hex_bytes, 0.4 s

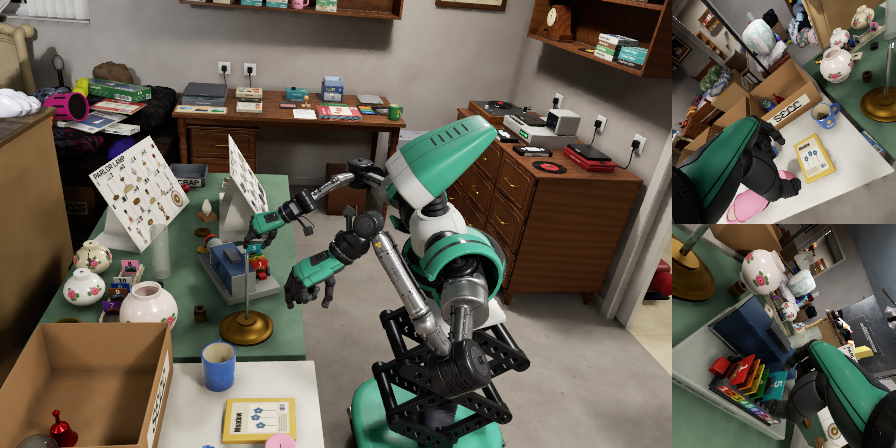R -188 851 1441, -37 91 21, -84 -22 -49, 30, tips 14 15 125, 15 76 125, 7 45 63, -10 43 56, -22 42 51. L -4 657 895, -1 100 0, 99 0 16, 37, tips 15 -11 124, 15 -83 126, 6 -43 74, -10 -40 66, -21 -39 60. Base. Camera 1701, 4 46 89, 100 -8 0

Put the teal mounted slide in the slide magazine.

8157DA84D8367F77E7D828008008008008008008008008008008008008008008008008008008008008009C9800800800800800800800800800800800800800800800800800800
